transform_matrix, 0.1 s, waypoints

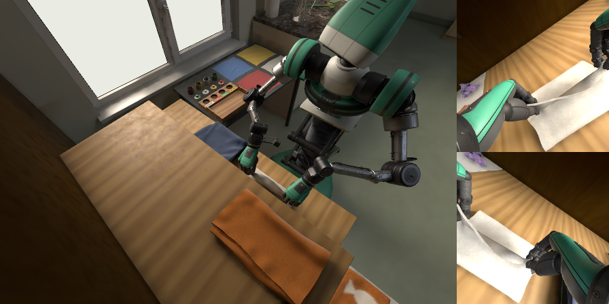R 540 -90 83, -2 16 -99, 100 9 -1, 0, tips 15 38 126, 21 52 126, 5 51 127, -13 47 121, -27 49 109. L 536 101 85, -1 -16 -99, -100 8 0, 0, tips 15 -42 126, 22 -53 126, 4 -50 127, -11 -42 119, -28 -49 109. Base. Camera 944 204 949, -39 -43 -81, -69 72 -6
right matrix: -0.087 0.996 -0.024 0.540 0.983 0.090 0.162 -0.090 0.164 -0.010 -0.986 0.083; gripper: 0.000; thumb: 0.015 0.038 0.126; index: 0.021 0.052 0.126; middle: 0.005 0.051 0.127; ring: -0.013 0.047 0.121; little: -0.027 0.049 0.109
left matrix: -0.078 -0.997 -0.014 0.536 -0.983 0.080 -0.163 0.101 0.163 0.001 -0.987 0.085; gripper: 0.000; thumb: 0.015 -0.042 0.126; index: 0.022 -0.053 0.126; middle: 0.004 -0.050 0.127; ring: -0.011 -0.042 0.119; little: -0.028 -0.049 0.109
base: 0.000 0.000 0.000

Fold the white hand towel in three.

right matrix: -0.082 0.995 -0.056 0.543 0.982 0.090 0.166 -0.090 0.170 -0.041 -0.985 0.083; thumb: 0.022 0.087 0.096; index: 0.018 0.026 0.112; middle: 0.005 0.036 0.118
left matrix: -0.076 -0.996 -0.050 0.539 -0.982 0.083 -0.168 0.102 0.172 0.036 -0.984 0.085; thumb: 0.022 -0.091 0.096; index: 0.018 -0.023 0.111; middle: 0.005 -0.034 0.118; ring: -0.012 -0.042 0.119; little: -0.027 -0.049 0.109
